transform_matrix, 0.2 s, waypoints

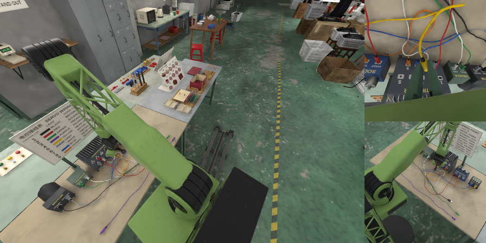R 677 75 141, 26 21 -94, -62 78 0, 12. Base. Camera -12 133 1062, 40 -52 -75, -79 -61 0
matrix: -0.737 -0.622 0.265 0.677 -0.585 0.783 0.212 0.075 -0.339 0.001 -0.941 0.141; gripper: 0.012
base: 0.000 0.000 0.000

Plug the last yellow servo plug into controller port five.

matrix: -0.901 -0.286 0.327 0.740 -0.270 0.958 0.095 0.031 -0.341 -0.003 -0.940 0.117; gripper: 0.000
base: -0.001 0.000 0.001
